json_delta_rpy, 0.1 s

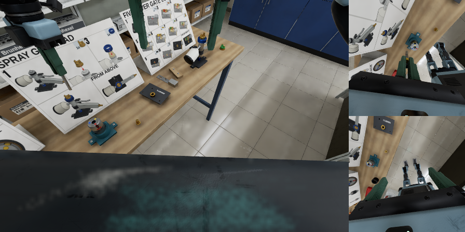R 366 7 393, 0 0 -100, 0 -100 0, 110. L 430 337 270, -17 3 -99, -39 -92 4, 7. Base. Camera 112 3 529, 56 2 -83, 4 -100 0

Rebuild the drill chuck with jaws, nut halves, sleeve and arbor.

{"left": {"position": {"x": -2.1, "y": -8.8, "z": -12.4}, "rotation": {"roll": -1.1, "pitch": 0.7, "yaw": -7.5}, "grip": 0.00}}
